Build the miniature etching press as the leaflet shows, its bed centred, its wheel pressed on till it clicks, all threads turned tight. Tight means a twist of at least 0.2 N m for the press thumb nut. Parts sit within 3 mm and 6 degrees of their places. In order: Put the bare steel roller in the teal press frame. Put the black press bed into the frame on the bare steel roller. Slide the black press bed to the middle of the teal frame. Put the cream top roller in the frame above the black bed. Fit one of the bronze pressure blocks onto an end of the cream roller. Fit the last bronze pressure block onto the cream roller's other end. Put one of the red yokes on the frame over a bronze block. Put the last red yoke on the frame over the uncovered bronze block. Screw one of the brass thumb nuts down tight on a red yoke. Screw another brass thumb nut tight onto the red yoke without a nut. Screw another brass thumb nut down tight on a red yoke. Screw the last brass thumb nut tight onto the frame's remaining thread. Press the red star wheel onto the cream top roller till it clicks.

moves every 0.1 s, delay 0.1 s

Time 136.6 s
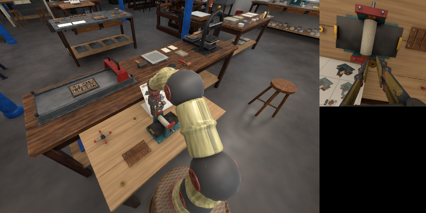C549 R493687399500600500424501435023e520559317 E471548

R501499499501554500500
R501499499501555500500
R501499499500555500500
R501499499500554500500
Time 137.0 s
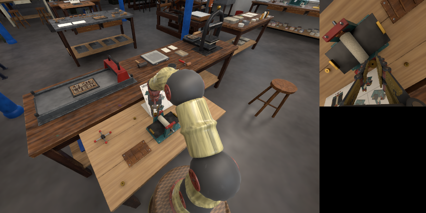C549 R493687398500600500401500512023e521558317 E471548

R501499499501554500500
R501499499501555500500
R501499499500555500500
R501499499500554501500
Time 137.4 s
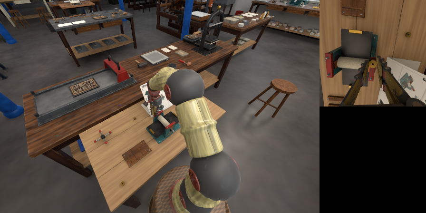C549 R493687398500600501441500581023e521558317 E471548

R501499499500554500500
R501499499500555500500
R501499499501555500500
R501499499501555500500
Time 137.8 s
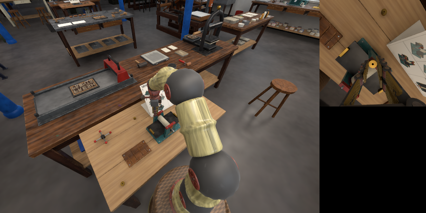C549 R493687398500600500519500598023e521558317 E471548

R501499499500554500500
R501499499500551500510
R501499499500532500500
R500498498500511500500
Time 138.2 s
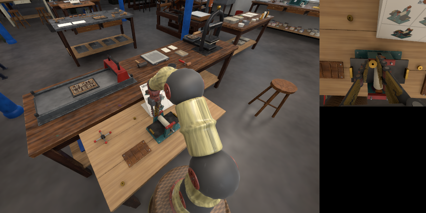C549 R493687399500600501581500558023e520558317 E471548

hold
hold
hold
R501499500500496500500
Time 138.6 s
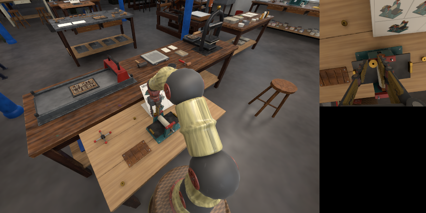C549 R493687398500600500583500555033e520558317 E471548

R501499500500477500500
R501498499500457500500
R501498499500448500500
R501498499500446500500
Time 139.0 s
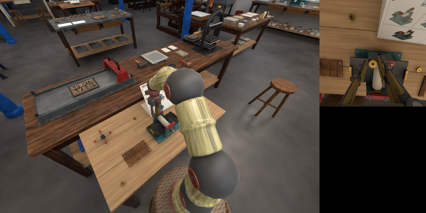C549 R493687398500600500552499585033e520558317 E471548

R501499499500445500500
R501499499500445500500
R501498499500446500500
R501498499500446500500
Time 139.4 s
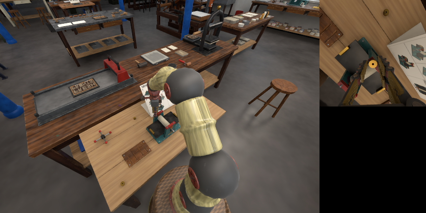C549 R493688398500600501473499596033e520557317 E471548

R501498499500445500500
R501498499500445500500
R501498499500446500500
R501499499500446500500
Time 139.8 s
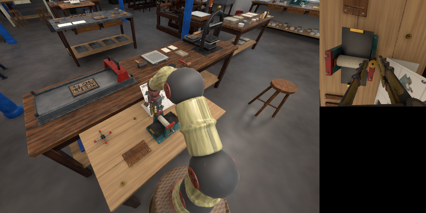C549 R493687398500600501411500546033e520557317 E471548

R501499499500445500500
R501499500500445500500
R501498500500446500500
R501498499500446499500
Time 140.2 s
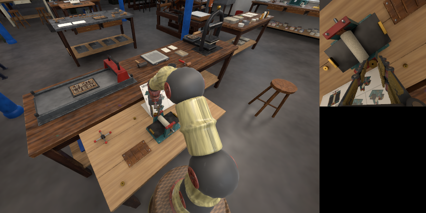C549 R493687399500600501406500466033e521557317 E471548

R501499499500446499500
R500499499500445500500
R500499500500445500500
R501498500500446500500
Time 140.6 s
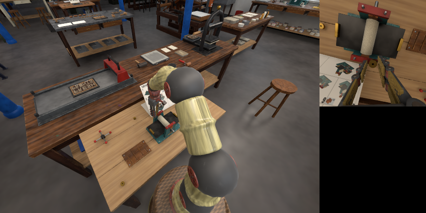C549 R493687399500600501461501408033e520557317 E471548

R501498499500446500500
R500498499500446500500
R500499499500445500500
R500498500500445500500
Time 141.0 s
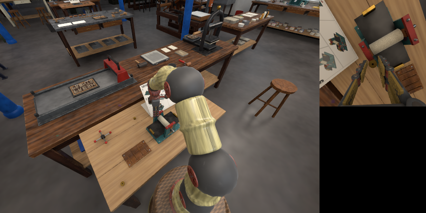C549 R493687399500600501541500409033e520557318 E471548

R500498499500446500500
R500498499500446500500
R500499499500445500500
R500498499500449500500
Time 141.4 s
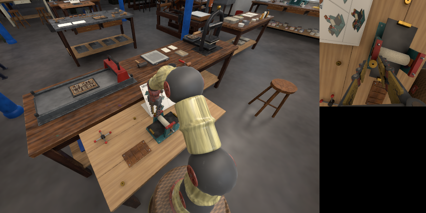C549 R493688399500600500595500468033e520557318 E471548

R501498499500469500500
R501498499500489500500
Re501514494
R501499499500500500467
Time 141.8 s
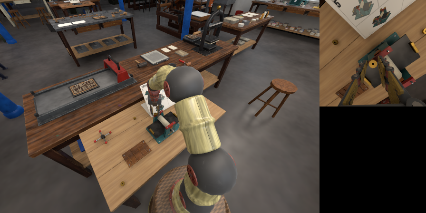C549 R493687399500600500600500506033e520557318 E471548

Re501512495
Re500511496
R500498499
hold
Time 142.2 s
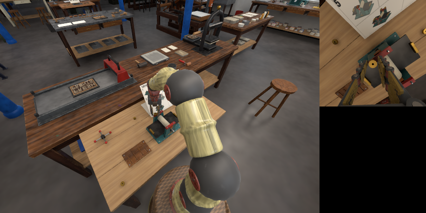C549 R493687399500600500600500506032e520559316 E471548

Re499505500
hold
hold
hold
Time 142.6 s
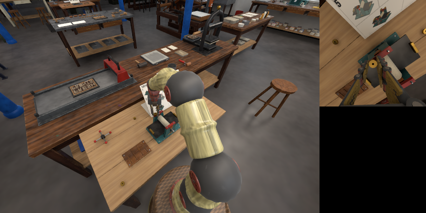C549 R493687399500600500600500506023e520559316 E471548

hold
hold
hold
R501499499501523500500
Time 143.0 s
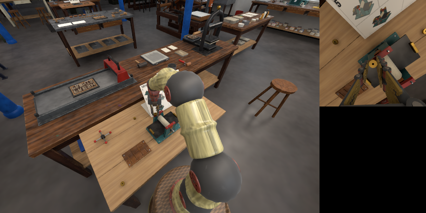C549 R493687399500600500600500506023e520559316 E471548

R501499499501546500500
R501499499500554500500
R501499499500554501500
R501499499500554501500
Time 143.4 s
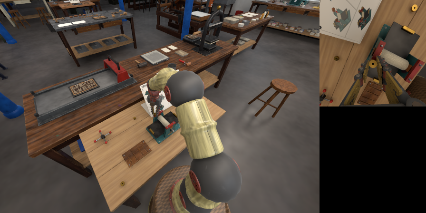C549 R493687399500600501584500445023e521559316 E471548

R501499499500555500500
R501499499500555500500
R501499499500555500500
R501499499500554500500
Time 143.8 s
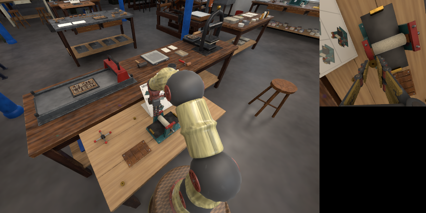C549 R493687399500600500517500401023e521559316 E471548

R501499499500554500500
R501499499501555500500
R501499498501555500500
R501499498500554500500
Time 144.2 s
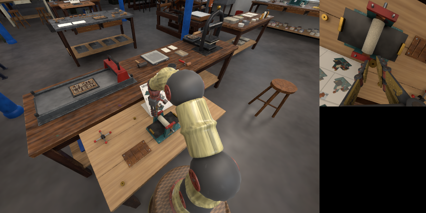C549 R493687399500600501439501421023e521559316 E471548

R501499498500554500500
R500499498500555500500
R500499498500555500500
R500499499500554500500
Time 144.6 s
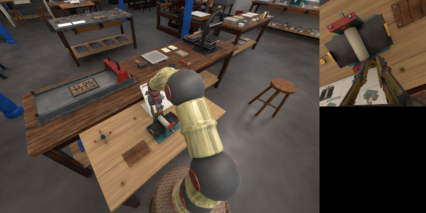C549 R493688398500600500400500491023e521558316 E471548

R500499499500554500500
R500499499500555500500
R500499499501555500500
R500499499501555500500
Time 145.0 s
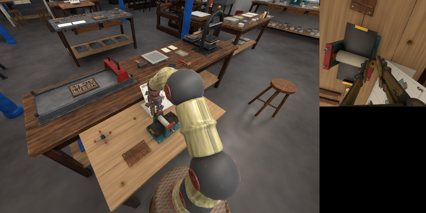C549 R493688398500600500426500567023e520558317 E471548

R500499499500554500500
R500499499500554501500
R500499499500555500500
R500499499500555500500
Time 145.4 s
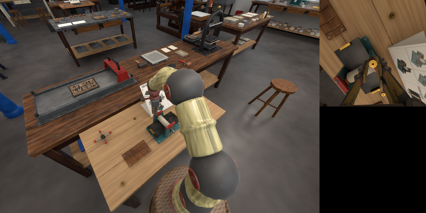C549 R493688398500600500498500600023e520558317 E471548

R500499499501555500500
R500499499501554500500
R500499499501551500510
R501499499500532500500
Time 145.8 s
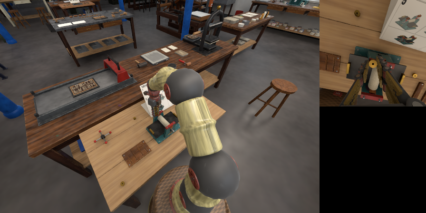C549 R493688398500600500571500570023e520558317 E471548

R501499499500511500500
hold
hold
hold
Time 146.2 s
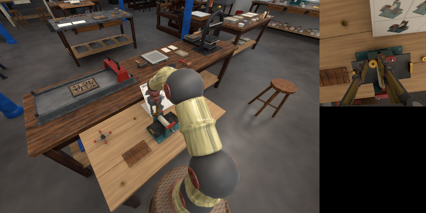C549 R493688398500600500583500555033e520558317 E471548

R500498499500496500500
R500498499500477500500
R501498499500457500500
R501498499500448500500
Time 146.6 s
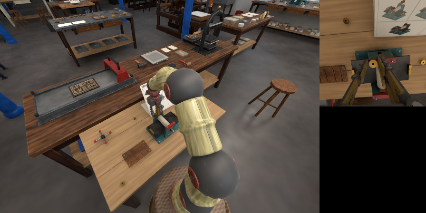C549 R493688398500600500568500573033e520558317 E471548

R501498499500446500500
R501499499500445500500
R501499499500445500500
R501498499500445500500
